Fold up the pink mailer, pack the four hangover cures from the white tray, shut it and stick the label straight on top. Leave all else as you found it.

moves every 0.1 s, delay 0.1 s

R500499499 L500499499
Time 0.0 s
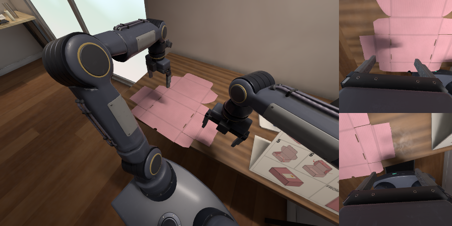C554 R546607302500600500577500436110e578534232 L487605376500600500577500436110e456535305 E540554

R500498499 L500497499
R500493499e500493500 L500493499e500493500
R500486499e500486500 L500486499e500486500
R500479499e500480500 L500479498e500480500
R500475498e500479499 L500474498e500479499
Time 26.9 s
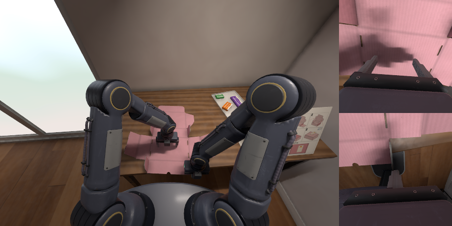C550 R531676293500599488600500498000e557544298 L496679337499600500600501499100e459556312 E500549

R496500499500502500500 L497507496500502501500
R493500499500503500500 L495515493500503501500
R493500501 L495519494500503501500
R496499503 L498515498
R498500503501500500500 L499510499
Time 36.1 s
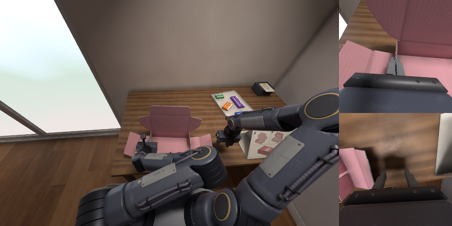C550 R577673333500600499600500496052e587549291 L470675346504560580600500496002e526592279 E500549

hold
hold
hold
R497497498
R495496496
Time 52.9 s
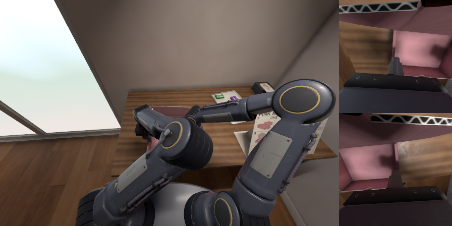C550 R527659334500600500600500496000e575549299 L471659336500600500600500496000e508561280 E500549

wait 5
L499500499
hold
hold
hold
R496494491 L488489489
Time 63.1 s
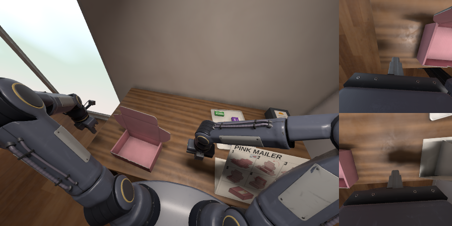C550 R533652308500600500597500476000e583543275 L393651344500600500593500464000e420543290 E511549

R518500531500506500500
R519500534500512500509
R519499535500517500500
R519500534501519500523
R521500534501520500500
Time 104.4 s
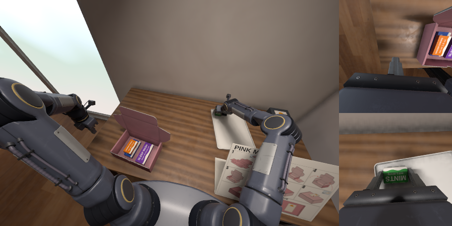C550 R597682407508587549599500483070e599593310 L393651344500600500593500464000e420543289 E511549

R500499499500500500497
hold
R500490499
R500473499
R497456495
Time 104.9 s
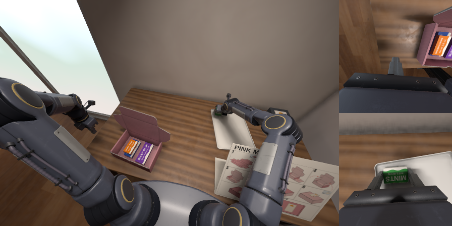C550 R597680407508587549599500483069e599593310 L393651344500600500593500464000e420543289 E511549

R491449488
R483454478
R473469466500501500500e494458479
R467484458500502500500e490460479
R464493455500503500500e485463482
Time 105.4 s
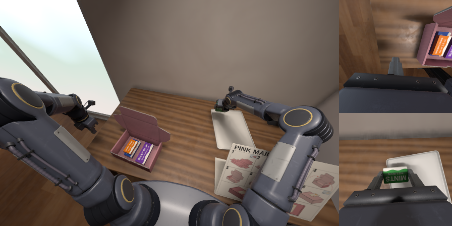C550 R587659395509586549598500482069e596570299 L393651344500600500593500464000e420543289 E511549

R462497453
R463499453500502500500
R463499452500502500500
R463499453499503501500
R463499454
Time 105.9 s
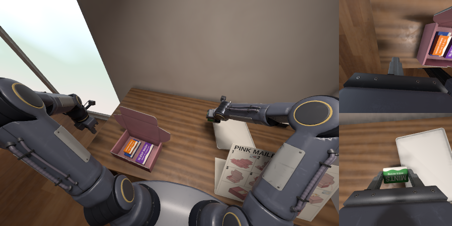C550 R569658374511586549598500478069e587556292 L393652344500600500593500464000e420543290 E511549

R463499453499502500500e480483487
R463499453500502500500e482485488
R463499452500503500500e483487490
R463498453500503500500
R463499453500503500500
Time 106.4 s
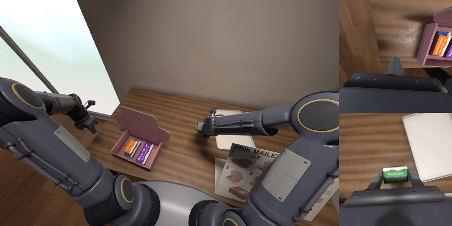C550 R549657348514586548596500474069e575545285 L393651344500600500593500464000e420543290 E511549

R463499453
R463499453500502501500
R463499453499503501500
R463499453499503500500
R462499454500502500500
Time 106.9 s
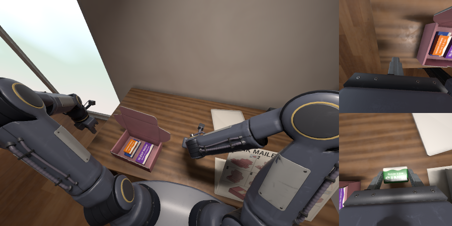C550 R531657326515587548595500470069e566542283 L393652344500600500593500464000e420543290 E511549

R461499456500502500500
R457499464499502500500
R450500477499502500500
R446501495500502500500
R445501510500503501500
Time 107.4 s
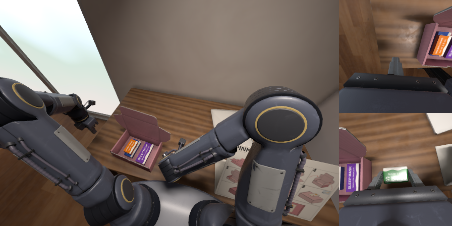C550 R508657310517586547594500466069e547542285 L393652344500600500593500464000e420543290 E511549

R448501520
R448501524e470521517
R447501526500500500500e469524517
R448500526e469525514
R452500524e470523510
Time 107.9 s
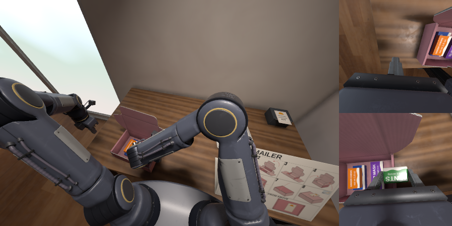C550 R478658322519587546593499464069e525555294 L393651344500600500593500464000e420543290 E511549

R458500520501500501500e474521507
R471500514
R486500507
hold
hold
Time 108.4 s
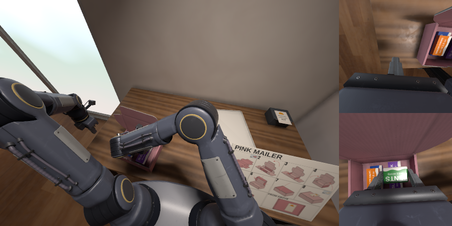C550 R465658328519587546593500463069e518561296 L393651344500600500593500464000e421543290 E511549

hold
R501511506500500500490
R502524512500500500490
R503534510500500500490
R502536503
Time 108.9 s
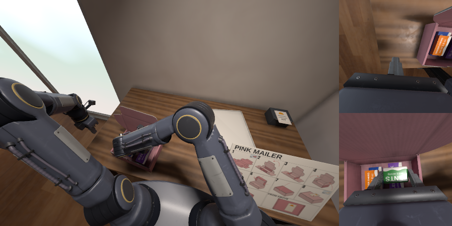C550 R465664332518587546593500463069e516564298 L393651344500600500593500464000e421543290 E511549

R501533499
R501526499
R501515499
R500504499500500500510
hold
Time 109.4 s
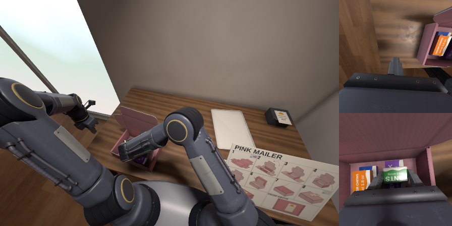C550 R466678332518587546593500463076e511572300 L393651344500600500593500464000e421543289 E511549

R500496498e503500502
R500480497e509491500
R500461497
R499448497
R499446496500500500485
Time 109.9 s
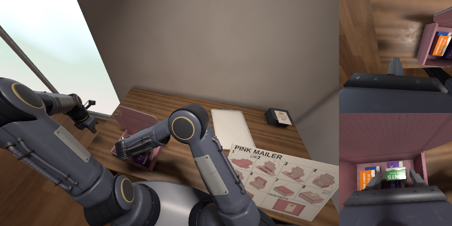C550 R465667331518587546593500464079e514568299 L393651344500600500593500464000e421543290 E511549

R497444498499500501500
R496444499498500501461e519481492
R495444500497500501500e518485495
R495446500496500501460
R495444501495500502460
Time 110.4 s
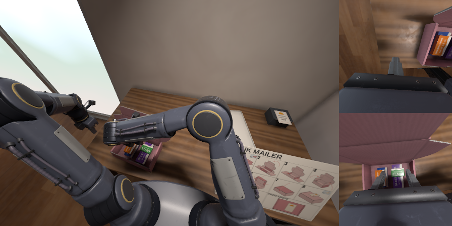C550 R463639331517588543593500464050e523556294 L393651344500600500593500464000e421543290 E511549

R495445501495500502460
R495444501495500502471
R496447503495500502500
R501456515496500502500
R508467529496501502500e501508510
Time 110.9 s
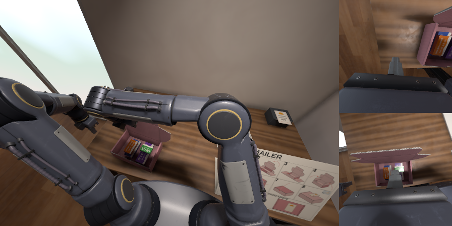C550 R460611333513593535593500464000e528551291 L393652344500600500593500464000e420543290 E511549

R513485535495501501500e502513516
R514497533495500501500e503513517
R509502519
R504501507500500501500
hold
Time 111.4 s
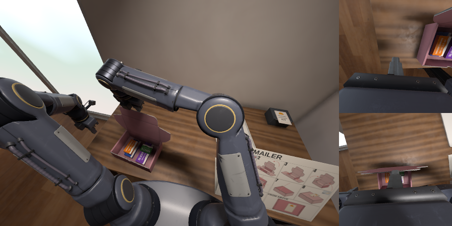C550 R465606347512595528593500464000e529555296 L393652344500600500593500464000e420543289 E511549

hold
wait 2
R502499499 L502499499 B500501500
B499502500
R503499499 L503499499 B499503499
R503500499 L503499499 B498503499
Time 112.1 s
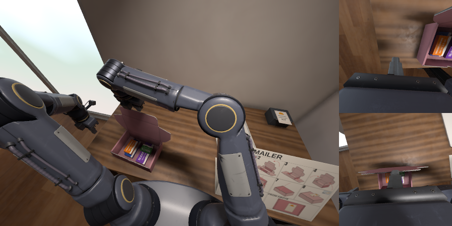C550 R465606347511595529593500464000e529555296 L393652344500600500593500464000e421543290 E511549

R504499500 L504499499 B498503499
R505499500 L504499499 B498504499
R505499500 L505498499 B498505499
R505499500500499500500 L505499500500499500500 B497505498
R505499500 L505499500 B497506498
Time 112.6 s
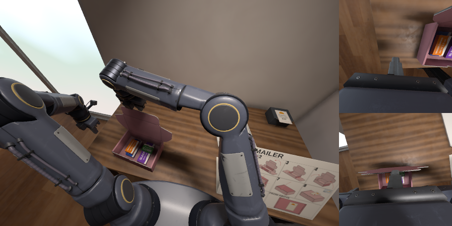C550 R467606348511595529593500464000e531555297 L395652344500600500593500464000e421543289 E511549

R507499500 L506499500 B496507498
R507500501 L507499500 B496507498
R507499501 L507499500 B496507498
R508498500 L508498500 B496508498
R509499501500499500500 L509499500500499500500 B495509498
